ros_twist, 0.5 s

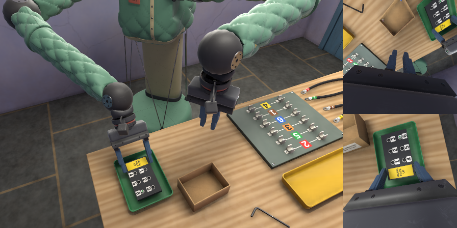R 927 260 33, 44 38 -82, 65 -76 0, 72. L 857 449 199, 0 0 -100, -16 -99 0, 18. Camera 1303 475 671, -68 -19 -71, -28 96 0

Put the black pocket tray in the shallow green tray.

right_twist: {linear: {x: 0.000, y: 0.000, z: -0.021}, angular: {x: 0.01, y: 0.00, z: 0.00}}
right_gripper: {position: 0.062}
left_twist: {linear: {x: -0.001, y: 0.000, z: 0.000}, angular: {x: 0.00, y: 0.00, z: 0.00}}
left_gripper: {position: 0.018}
